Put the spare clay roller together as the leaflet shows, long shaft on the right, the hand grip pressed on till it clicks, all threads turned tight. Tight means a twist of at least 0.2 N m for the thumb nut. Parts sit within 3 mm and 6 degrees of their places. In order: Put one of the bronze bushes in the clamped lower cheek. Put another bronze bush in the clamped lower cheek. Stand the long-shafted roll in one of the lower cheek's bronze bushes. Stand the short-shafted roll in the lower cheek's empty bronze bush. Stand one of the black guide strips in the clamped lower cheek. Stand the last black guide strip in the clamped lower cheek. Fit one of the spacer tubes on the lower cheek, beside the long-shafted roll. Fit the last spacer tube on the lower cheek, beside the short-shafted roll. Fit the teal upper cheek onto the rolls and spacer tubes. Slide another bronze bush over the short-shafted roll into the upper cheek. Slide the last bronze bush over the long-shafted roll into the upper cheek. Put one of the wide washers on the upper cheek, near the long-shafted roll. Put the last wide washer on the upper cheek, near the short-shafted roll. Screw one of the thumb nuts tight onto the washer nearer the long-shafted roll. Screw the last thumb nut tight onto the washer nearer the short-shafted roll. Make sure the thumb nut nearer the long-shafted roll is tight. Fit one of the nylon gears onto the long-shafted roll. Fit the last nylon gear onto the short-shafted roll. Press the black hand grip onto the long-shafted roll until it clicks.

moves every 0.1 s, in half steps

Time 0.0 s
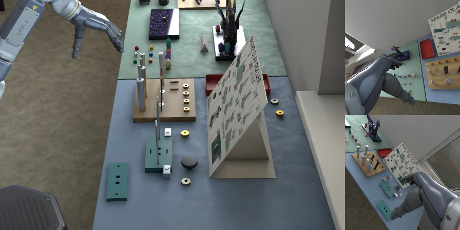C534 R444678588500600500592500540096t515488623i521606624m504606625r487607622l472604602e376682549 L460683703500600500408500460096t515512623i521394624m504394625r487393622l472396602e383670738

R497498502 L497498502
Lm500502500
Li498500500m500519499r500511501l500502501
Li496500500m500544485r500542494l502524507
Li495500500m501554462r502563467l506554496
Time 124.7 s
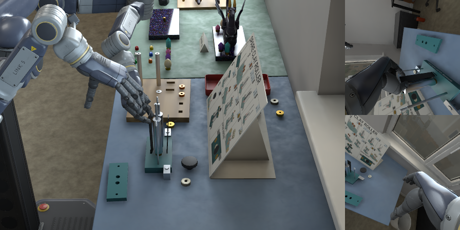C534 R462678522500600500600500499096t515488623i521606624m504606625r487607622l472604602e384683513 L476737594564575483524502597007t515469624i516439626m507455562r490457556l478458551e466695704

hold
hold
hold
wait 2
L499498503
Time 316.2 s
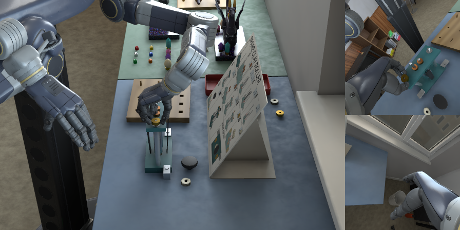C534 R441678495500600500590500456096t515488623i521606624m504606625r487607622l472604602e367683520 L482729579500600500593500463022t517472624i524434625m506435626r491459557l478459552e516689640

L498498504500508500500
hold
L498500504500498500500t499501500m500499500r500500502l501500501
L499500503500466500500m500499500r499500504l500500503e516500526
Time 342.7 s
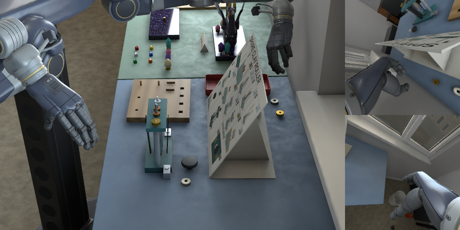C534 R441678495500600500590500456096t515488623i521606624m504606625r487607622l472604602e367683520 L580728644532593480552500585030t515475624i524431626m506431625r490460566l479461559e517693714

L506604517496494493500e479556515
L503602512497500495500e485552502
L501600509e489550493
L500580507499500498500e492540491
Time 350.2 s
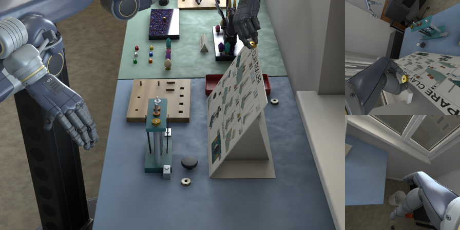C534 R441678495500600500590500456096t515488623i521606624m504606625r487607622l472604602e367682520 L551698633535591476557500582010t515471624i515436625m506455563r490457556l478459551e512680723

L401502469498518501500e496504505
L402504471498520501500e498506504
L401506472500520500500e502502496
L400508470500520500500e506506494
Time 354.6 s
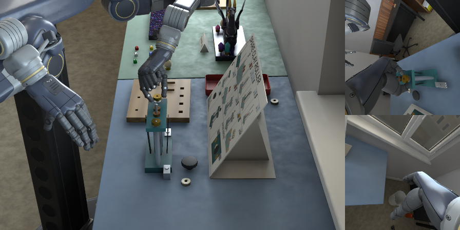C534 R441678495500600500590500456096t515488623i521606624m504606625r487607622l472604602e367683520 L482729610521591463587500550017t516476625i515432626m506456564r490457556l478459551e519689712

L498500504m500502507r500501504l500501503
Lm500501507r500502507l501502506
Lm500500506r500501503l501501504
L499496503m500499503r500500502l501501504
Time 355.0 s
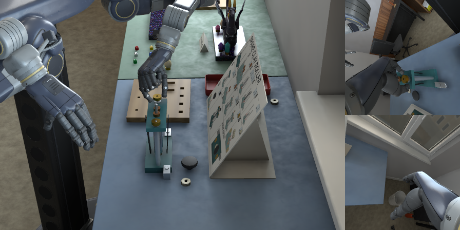C534 R441678495500600500590500456096t515488623i521606624m504606625r487607622l472604602e367683520 L482729610521591463587500550019t516477625i515430626m506457572r490458562l479461558e519689713

L499484503m500500502r500500502l500500502
L499472503m500500501
L499460503m500500501r500500502
L498454501r500501501e504470495
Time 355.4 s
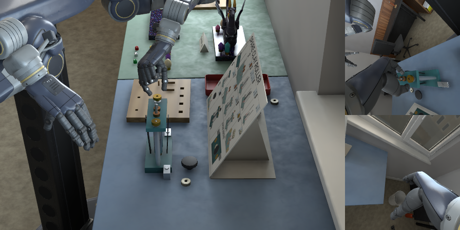C534 R441678495500600500590500456096t515488623i521606624m504606625r487607622l472604602e367683520 L482722611521590463587500550019t516477625i515430626m507457574r490459564l478461559e519687712

L498458501r500501501
L499468503r500501501
L499484503
Lr500500501
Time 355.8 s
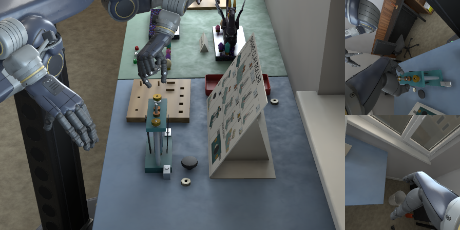C534 R441678495500600500590500456096t515488623i521606624m504606625r487607622l472604602e367683521 L482716610521591463587500550019t516477625i515430626m507457574r490460566l478461559e520682711

L499498503
hold
Lt499500500
Lt499504501i500494501m499500506
Lt499515502i500482502m498493526
Lt500527500i503473500m498469545
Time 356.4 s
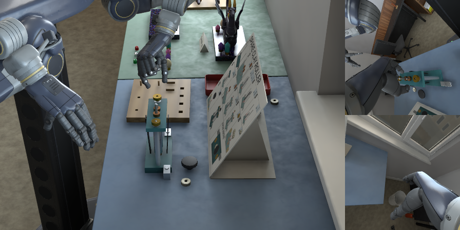C534 R441678495500600500590500456096t515488623i521606624m504606625r487607622l472604602e367683521 L482716611521591463587500550029t515483626i515422627m507457584r490460566l478461559e520682711

Lt500529498i506475498m496444542
Lt500520497i506483497m500452523
Lt500510498i505492498m504467505
Li503497499m503486499
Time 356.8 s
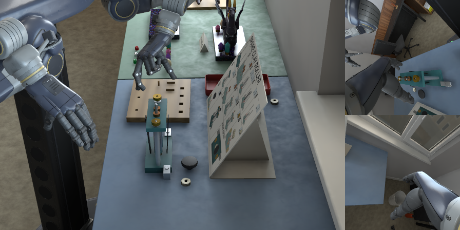C534 R441678495500600500590500456096t515488623i521606624m504606625r487607622l472604602e367683521 L482716611521591463587500550096t515512623i522395625m504401626r490460566l478461559e520682711

Lm502493499
Lt500496501i501505501m501505500
L500500500504500502500t500487501i500512500m500512500
L500500500510500505500t500485501m500512500
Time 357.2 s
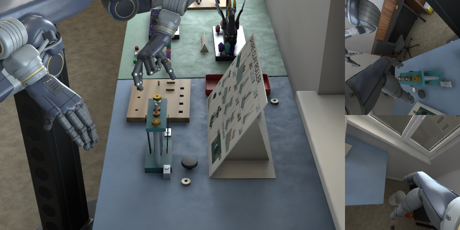C534 R441678495500600500590500456096t515488623i521606624m504606625r487607622l472604602e367683521 L482716610520591464586500550090t515507624i523403627m506401625r490460566l478461559e520682711

L500500500518500510500t500487500i500506499m500512500
L503498498523500514500t500488500i501509499m500512500
L503500498527500517500t500494500i501512500m500512500
L503500498528500515500t500494500i500510500m500505500
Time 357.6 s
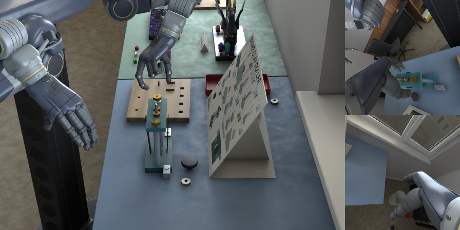C534 R441678495500600500590500456096t515488623i521606624m504606625r487607622l472604602e367683521 L482717610511597480586501550059t515491624i524416625m506417625r490460566l478461559e523679703

L503500498527500514500t500496500m500504500e512482455
L502500499524500513500t500496500
L500500500518500510500i500502500
L501500502511500507500t500492499i500505499m500505499r500500498l501500499
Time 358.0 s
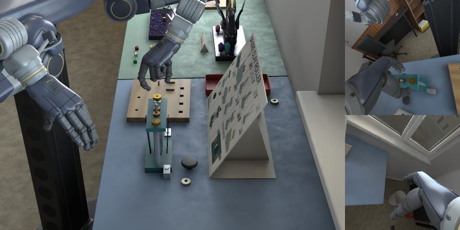C534 R441678495500600500590500456096t515488623i521606624m504606625r487607622l472604602e367683521 L482717610501600498587500550051t515486624i524421626m506420625r490460566l478461559e525677695

Lt500499500i500499500m500501500r500501500l501500500
Li500498500m500499500r500500501
Lt500501500i500500501m500500501r500500501l500500501
Lt500491500i500511500m500509500
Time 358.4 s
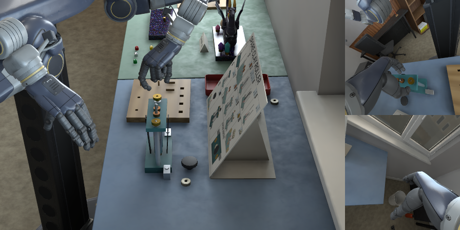C534 R441678495500600500590500456096t515488623i521606624m504606625r487607622l472604602e367683521 L482717610500600500587500550048t515485624i524421625m506422625r490460566l479461559e525677694

Lt500496500i500502500m500502500
Lt501490499i500504499m500505499r500500498l500500498
Lt500497500i500504500m500505500r499500500l500501500
Lt500497500i500505500m500505500r500500501l500500501
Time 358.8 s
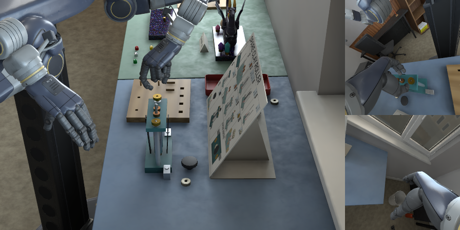C534 R441678495500600500590500456096t515488623i521606624m504606625r487607622l472604602e367683521 L482717610500600500587500550032t516475624i524429625m506429625r490460565l479461559e525677694

Lt500502500i499500500m501500500r500500501l500500501
Lt500493499i500503499m500503499r500500499l500500499
Lt500499500i500502500m500501500r500500499l501500500
Lt500496500i500503500m500503500l501500499
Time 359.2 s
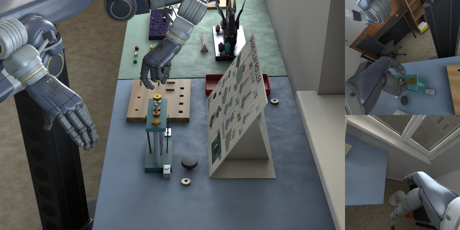C534 R441678495500600500590500456096t515488623i521606624m504606625r487607622l472604602e367683521 L482717610500600500587500550025t515472624i524432625m506432625r490460565l479461559e525677694

Lt501491498i499506499m500506499r500500497l500499498
L499506503t500502500i500499500m500500501r500500501l500500501
L499516503t499504501m500498501l500500501e499500498
L498526504i501497501r500500502
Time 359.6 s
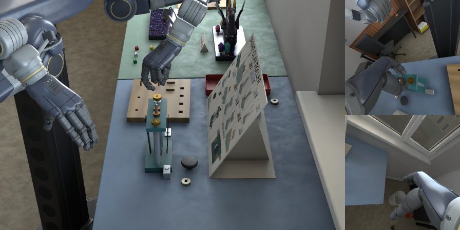C534 R441678495500600500590500456096t515488623i521606624m504606625r487607622l472604602e367683520 L483719610500600500587500550024t515472624i523433625m506433626r490460566l479461559e525677694

L498532504
L499532503
L499528503
L498522504
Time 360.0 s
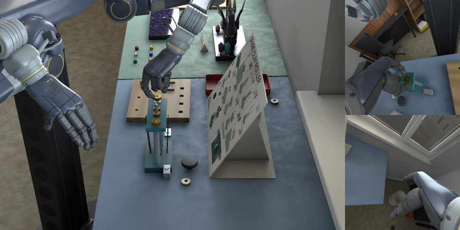C534 R441678495500600500590500456096t515488623i521606624m504606625r487607622l472604602e367683520 L482726610500600500587500550027t515474624i524432626m507432626r490460566l479461559e525681695

L499518503
L498510501
L499504503
hold
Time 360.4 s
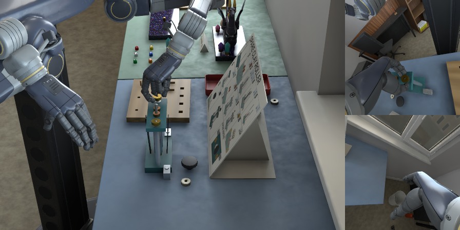C534 R441678495500600500590500456096t515488623i521606624m504606625r487607622l472604602e367683520 L482728610500600500587500550027t515474624i524432626m507432626r490460566l479461559e525683695

hold
hold
hold
L498498501500458500500e491476536
L499500503500418500500
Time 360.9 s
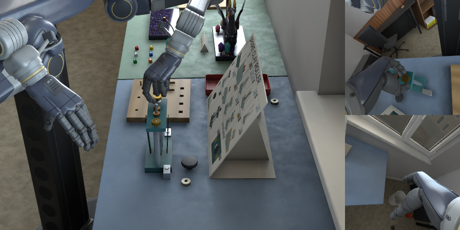C534 R441678495500600500590500456096t515488623i521606624m504606625r487607622l472604602e367683520 L483728610500600501574500568027t515474624i524432626m507432626r490460566l479461559e525681698

L499498506500414500500e476436557
L496498505498424501500
L497500502500428500500e486462520
L498500501500428500500e496490505
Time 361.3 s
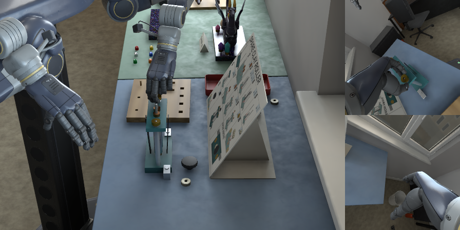C534 R441678495500600500590500456096t515488623i521606624m504606625r487607622l472604602e367683520 L482728610500600501524499597027t515474624i524432626m507432626r490460566l479461559e520669706

L498498501500428500500e508508490
L498500504500428500500e519536465
L498500501500422500500e527530437
L500500500500416500500
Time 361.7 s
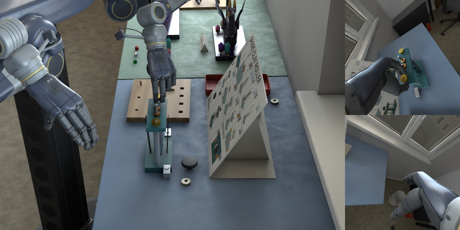C534 R441678495500600500590500456096t515488623i521606624m504606625r487607622l472604602e367683520 L482729610499600500468499595027t515474624i524432626m507432626r490460566l479461559e523673699

L500498500499410498500
L500498500501406497500e505460351
L500498500502404499500
L499500503502402499500t500495500i500505500m500505500e471456358
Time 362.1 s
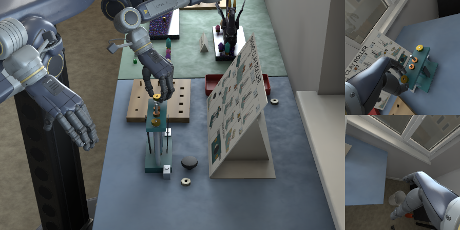C534 R441678495500600500590500456096t515488623i521606624m504606625r487607622l472604602e367683520 L482728610499600499414499552026t515474624i524433626m506433626r490460566l479461559e525667670

L500500504503400498500t501496499i500502499m500503499e455440377
L499498503502414499500t501490498i499505499m500505498r500499498l500500498e455452411
L499498503502486499500t502485496i499505498m499505497r500500497
L502500503502564499500t502484495i499506498m499507497r500500497l501500497
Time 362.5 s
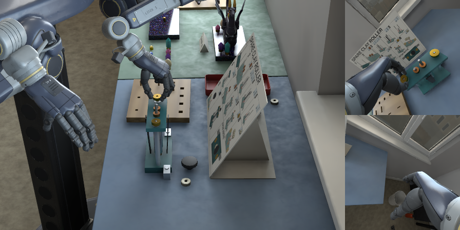C534 R441678495500600500590500456096t515488623i521606624m504606625r487607622l472604602e367682520 L482729610500600500403500524019t515470624i523437625m506436625r490460564l478461558e518658654

L503500505500600500500t502484495i499506498m500508497r500500497
L501498506500606500500r500500497l501499498
L502498503500600500500t500484496r500500497l501499498e515532655
L501500502500592500500t498485496r500500497l500500498
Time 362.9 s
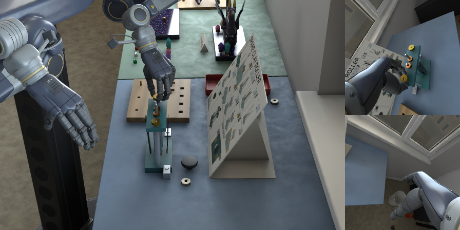C534 R441678495500600500590500456096t515488623i521606624m504606625r487607622l472604602e367683520 L482729610500600501446499584018t517470624i523437625m506437624r490460560l479460555e524662682

L499498503498586501500l500500498e486534623
L501498502498580501500t498485495i499507498r500499497l500500498
L501500502498576501500
L503498501498572501500l500499498
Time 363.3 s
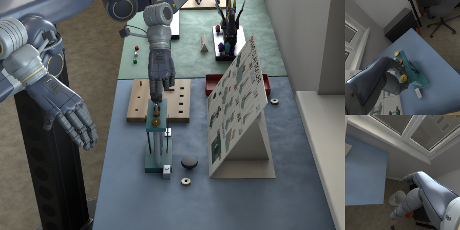C534 R441678495500600500590500456096t515488623i521606624m504606625r487607622l472604602e367683520 L482729610500600501502499600018t516470624i524437625m506436625r490459557l479460552e521669703

L503498501497572502500e495538526
L503498501498572501500r499499499
L503498501498578501500e511554484
L502498499498590501500
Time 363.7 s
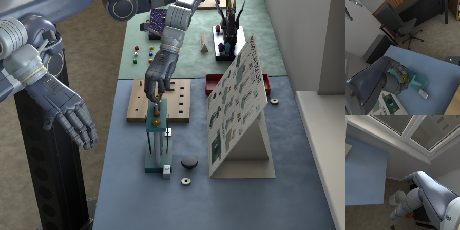C534 R441678495500600500590500456096t515488623i521606624m504606625r487607622l472604602e367682520 L482729611501600500556499583018t516469624i524437625m506436625r490458557l478459551e522679705

L502498499498598501500t498486495r500498499l500499500
L502498499501604502500e522536414
L502498499501608502500
L502498499500610500500e512508389
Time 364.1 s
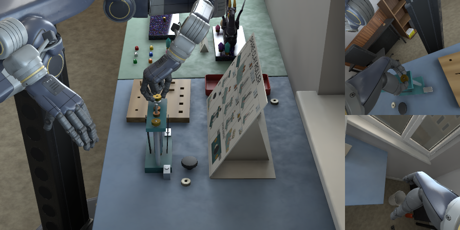C534 R441678495500600500590500456096t515488623i521606624m504606625r487607622l472604602e367683520 L482729610500600500598500519018t515469623i524436625m507436625r490457556l478458551e526688688

L499498498498610501500t499492498i499504499m500504499e504494387
L499498498500608500500t500499500i500501500m500501500
L500498500501566502500t500501500i500499500m500499500e496468432
L498498501501482502500t500502500i500498500m500498500e503466517
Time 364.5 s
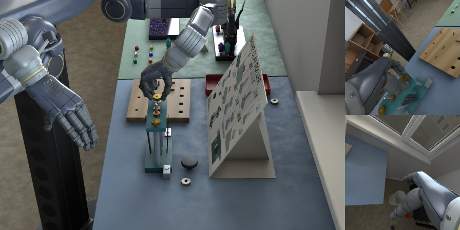C534 R441678495500600500590500456096t515488623i521606624m504606625r487607622l472604602e367683520 L482729610500600500593500464022t516471624i524434625m507434625r490457556l478458551e526685668

L499498503500418500500
L500498504498396501500
L500498504498394501500
L498498504500394500500e486488600
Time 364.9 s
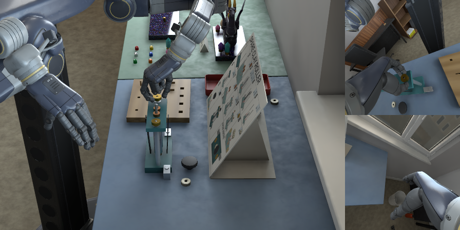C534 R441678495500600500590500456096t515488623i521606624m504606625r487607622l472604602e367683520 L483729610500600500592500539024t515472624i524433625m507433625r490457556l478458551e526684688

L497498502500394500500e479466592
L498500501500398500500e476444580
L498500501498406501500
L497498502498416501500i500501500e480442533
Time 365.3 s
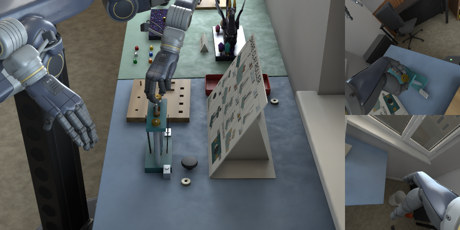C534 R441678495500600500590500456096t515488623i521606624m504606625r487607622l472604602e367683520 L483729610501600500541499591024t515472624i524433625m507433625r490457556l478458551e522673705

L497498502498424501500e490464513
L497500502501428502500e502490492
L498500501501428502500e513508471
L500500500500426500500
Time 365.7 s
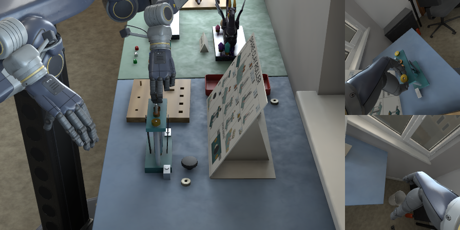C534 R441678495500600500590500456096t515488623i521606624m504606625r487607622l472604602e367683520 L482729610500600501488499599024t515472624i524434625m507433625r490457556l478458551e521669704

L500498500499422498500
L498498501499418498500
L500498500500414500500
L500500500500406500500e496470352
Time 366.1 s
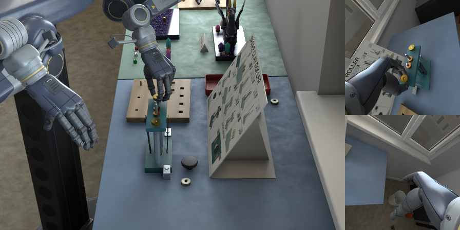C534 R441678495500600500590500456096t515488623i521606624m504606625r487607622l472604602e367683520 L482729610499600500432500573024t515473624i524434625m507433625r490457556l478458551e524664683

L500500500502398499500t500502500i500501500m500503500r500503508l501503506
L500498500502392499500t500499500i499500500m500501500r500503510l501503508e470488356
L499498503502396499500t501493499i499502500m500503499r500502507l501502506e459472387
L499498506502464499500t501486497i499505499m499505498r500500499l500499500e475466464
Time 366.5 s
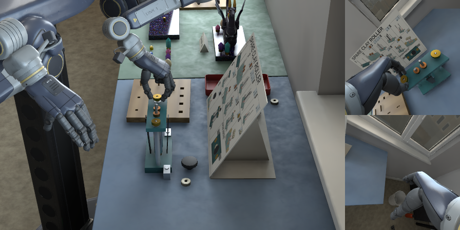C534 R441678495500600500590500456096t515488623i521606624m504606625r487607622l472604602e367682520 L482728610500600499401500511022t514472624i523435625m507435625r490460565l479461558e518659654

L500500504502550499500t502483495i500507498m499507497l501500497e513494548
L501500506502596499500t502485496l501499497
L503500505500606500500t501485496i500506499m500507498r500500497l501499498
L502500503500600500500t499485496l500500498e520528655
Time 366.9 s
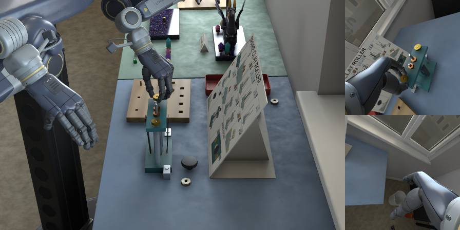C534 R441678495500600500590500456096t515488623i521606624m504606625r487607622l472604602e367682520 L482729610500600500429500571018t517470624i524437625m506437624r490459560l479460555e523660673

L501500502500592500500i499506498r500500497l500500498e503530646
L501500502500586500500r500499497l500500498
L502500503501580502500
L501500502499576503500t497485495r500499498l500499498e484524580
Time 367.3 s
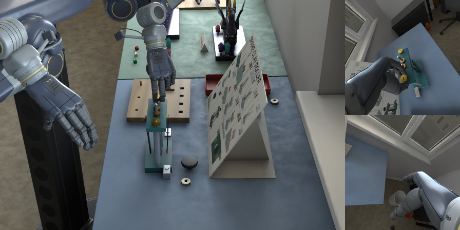C534 R441678495500600500590500456096t515488623i521606624m504606625r487607622l472604602e367683520 L482729610500600501485499599018t517469624i524437625m506437625r490459557l479460552e522667699

L503500501497572502500
L503498501497572502500
L503498501498572501500r499499499l500499499e502542508
L504500500498576501500
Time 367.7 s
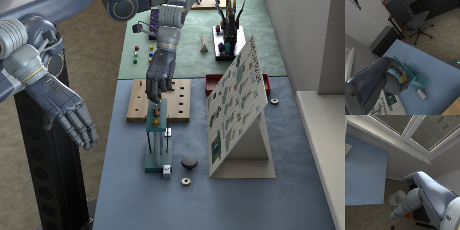C534 R441678495500600500590500456096t515488623i521606624m504606625r487607622l472604602e367683520 L482729611501600501538499593018t516469624i524437625m506436625r490458556l478458551e521674706

L503500498498586501500
L502498499498596501500e521558438
L502498499498602501500
L502500499499606503500e519526404
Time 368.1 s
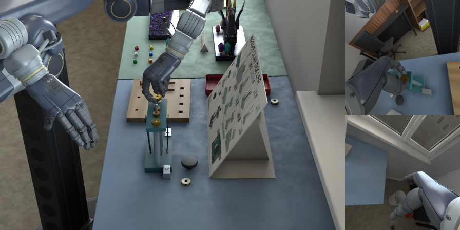C534 R441678495500600500590500456096t515488623i521606624m504606625r487607622l472604602e367683520 L482729611500600500590500544018t516469624i524437625m506436625r490458556l478458551e525686695

L501498497501608502500t497487496r500499500
L501498497500610500500t498491497i499505499m500505498e506504384
L499500498498610501500t500497500i500502500m500502500r500500499e499492391
L499500498499598503500t500501500i500499500m500499500r500501500e493478404
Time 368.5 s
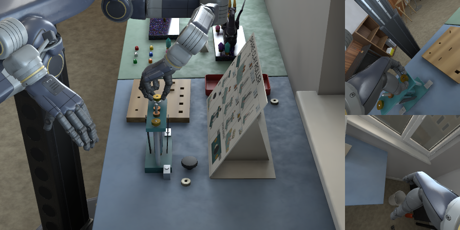C534 R441678495500600500590500456096t515488623i521606624m504606625r487607622l472604602e367683520 L482729610500600500594500465019t516470624i524436625m506435625r490457555l478458550e527687672

L499498498501558502500t500502500i500498500m500498500
hold
hold
Lt500501500
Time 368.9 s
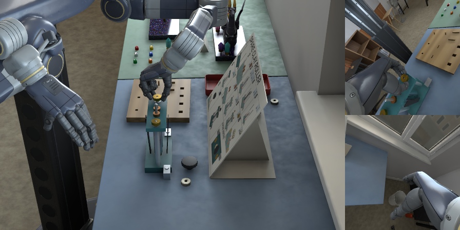C534 R441678495500600500590500456096t515488623i521606624m504606625r487607622l472604602e367683520 L482729610500600500587500450023t516471624i524434625m506434625r490458556l478458550e526685665

hold
Li500500499
L499498503500474500500e505496527
L499498503500430500500
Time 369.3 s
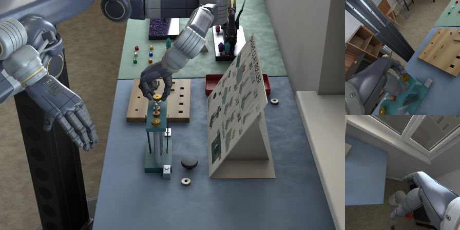C534 R441678495500600500590500456096t515488623i521606624m504606625r487607622l472604602e367683520 L482729610500600501593500464024t516472624i524433624m506433625r490458556l478458550e526684667

L499498506500400500500e507504599
L499498506498394501500i499501500
L500498504498394501500e491490608
L499498503500392500500
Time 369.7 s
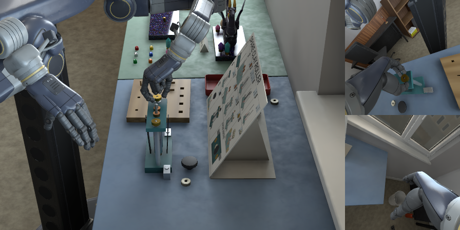C534 R441678495500600500590500456096t515488623i521606624m504606625r487607622l472604602e367683521 L483729610500600500590500543024t516472624i524433624m506433625r490458556l478458550e526684690

L498498501500396500500i500501500e478456591
L498500501500400500500
L498500504500406500500
L498498504498418501500e481448530
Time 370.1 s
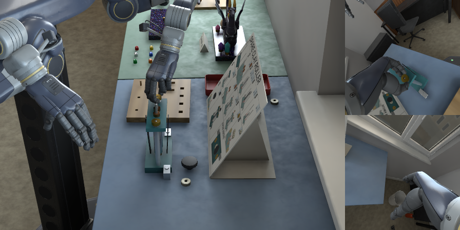C534 R441678495500600500590500456096t515488623i521606624m504606625r487607622l472604602e367683520 L483729610501600501539499592024t516472624i524434624m506433625r490458556l478458550e521671705

L497498502498426501500e495484510
L497500502500428500500e505500485
L498502501500428500500e515516467
L500500500500426500500e520508445
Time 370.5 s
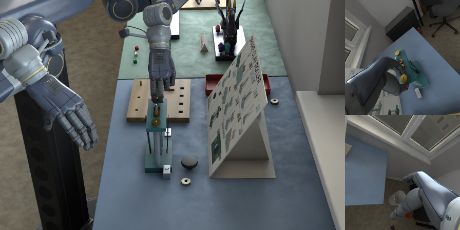C534 R441678495500600500590500456096t515488623i521606624m504606625r487607622l472604602e367683520 L482729610500600501485499599024t516472624i524434624m506433625r490458556l478458550e522670703

L500498500500420500500m500499500r500500501l500500501
L500498500499414498500t500501500r500500503l500500502
L498498501499410498500r500501502e507464362
L500498500502402499500r500500502
